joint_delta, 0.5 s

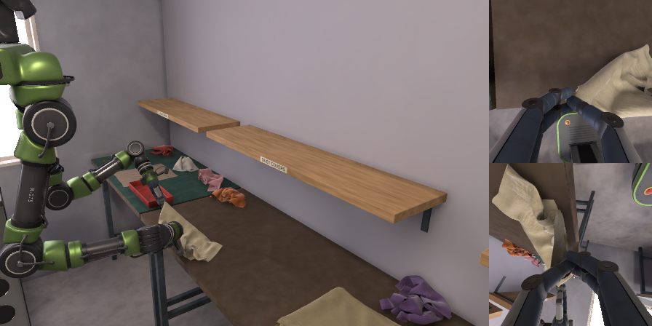R joints 7 -25 114 66 -40 151, 433 -100 869, 31 69 -66, -93 7 -36, 0, tips 0 -1 145, 12 2 146, -12 5 147. L joints 2 -2 117 47 -100 88, 494 142 917, 32 -10 -94, -15 -99 5, 0, tips 0 3 143, 12 -5 147, -12 -1 144. Torso joints 648. Base. Camera -35 -1285 1607, 52 79 -33, 83 -55 0

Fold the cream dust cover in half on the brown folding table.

R481533571438412409501t500523486i500483491m500480490 L510486555517527550500t500480488i500521489m500513493 B500500500
